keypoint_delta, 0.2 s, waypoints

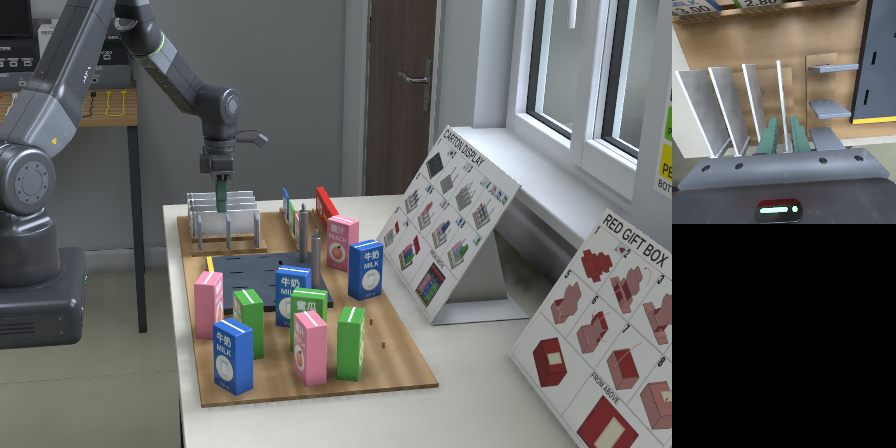R -234 685 1935, 0 100 0, 20 0 -98, 18. Base. Camera 1575, 1 35 94, 100 -2 0

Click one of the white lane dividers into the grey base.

R501525499501500497499500506 B500500500
